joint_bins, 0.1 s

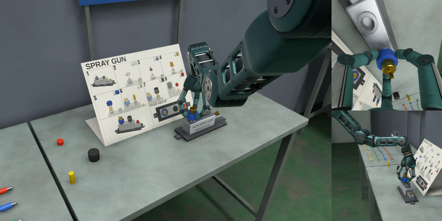R joints 42 37 58 -12 -69 -154, 458 -351 940, -8 19 -98, -39 90 21, 39, tips 0 -28 153, 24 14 153, -24 14 153. Torso joints 814. Base. Camera 0 394 1498, 52 -66 -54, -77 -64 4

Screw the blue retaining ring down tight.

127 131 123 115 115 170 39 128 133 127 123 125 126 133 125 126 128 128 128 128
